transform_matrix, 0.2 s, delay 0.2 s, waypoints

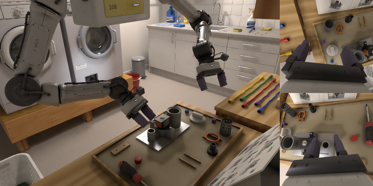R 292 -99 129, 76 19 -62, 20 -98 -6, 43. L 387 231 192, 54 -25 -80, -42 -91 0, 94. Base. Camera 761 -579 570, -65 62 -43, 70 71 -4
right matrix: 0.620 0.201 0.758 0.292 0.080 -0.978 0.194 -0.099 0.780 -0.059 -0.623 0.129; gripper: 0.043
left matrix: 0.726 -0.420 0.544 0.387 -0.337 -0.907 -0.251 0.231 0.599 -0.001 -0.800 0.192; gripper: 0.094
base: 0.000 0.000 0.000

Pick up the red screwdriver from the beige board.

right matrix: 0.918 0.093 0.387 0.340 0.063 -0.994 0.089 -0.186 0.392 -0.057 -0.918 0.131
left matrix: 0.728 -0.415 0.546 0.388 -0.333 -0.910 -0.248 0.231 0.599 -0.001 -0.801 0.192
